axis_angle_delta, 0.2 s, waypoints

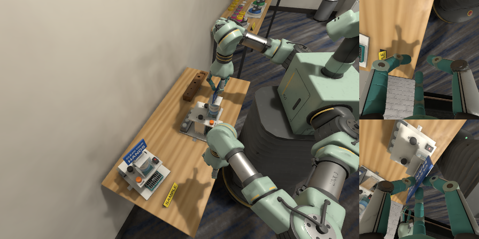R 412 -41 350, 4 2 -100, -93 36 -3, 15, tips 0 -16 146, 13 8 146, -13 8 146. L 423 272 199, 0 0 -100, -92 -40 0, 35, tips 0 26 146, 22 -13 146, -22 -13 146. Base. Camera 494 548 884, 11 -60 -79, -99 -9 -7

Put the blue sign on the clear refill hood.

right position: 0.0 0.0 1.4; gripper: 1.6; thumb: 0.0 0.0 0.0; index: 0.0 0.1 0.0; middle: 0.0 0.0 0.0
left position: 0.0 0.0 0.0; rotation: 1.00 0.01 -0.05 0.1; gripper: 3.6; index: 0.0 0.0 0.0; middle: 0.0 0.0 0.0
base: 0.0 0.0 0.0
